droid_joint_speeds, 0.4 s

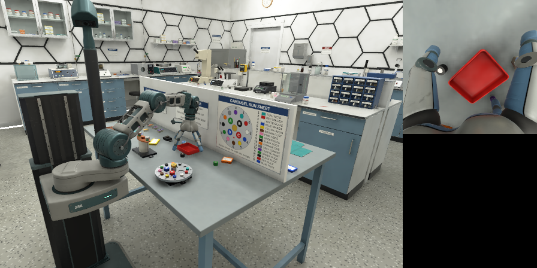R joints -64 -39 50 56 -6 80 19, 11 617 889, 0 -10 -99, 0 99 -10, 160, tips 0 -93 158, 124 0 138, 0 93 157, -124 0 138. Torso joints 539. Base. Camera 1041 -139 1407, -73 60 -33, 64 77 2

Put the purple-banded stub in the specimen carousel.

[0.09, -0.03, -0.02, 0.04, 0.04, -0.01, -0.10, 0.00, 0.000, 0.000, 0.000, 0.000, 0.000, 0.000, 0.000, 0.000, 0.000, 0.000, 0.000, 0.000, 0.000, 0.000, 0.000, 0.000]
